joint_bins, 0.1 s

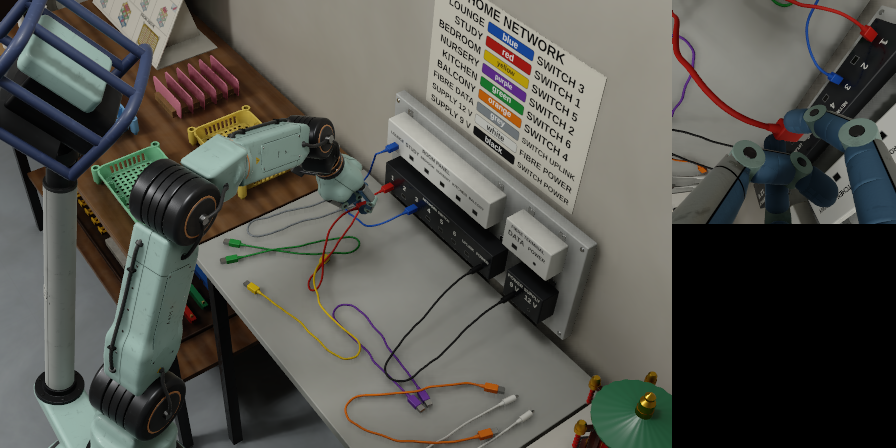R joints -21 2 100 -20 42 32, 515 142 230, 46 0 -89, 89 0 46, 19, tips 0 28 102, 13 1 144, -12 -2 142. Torso joints 114. Base. Camera -269 -919 1465, 40 59 -70, 83 -56 1

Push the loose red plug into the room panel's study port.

125 136 113 128 133 123 28 128 128 128 128 128 128 128 128 128 128 128 128 128
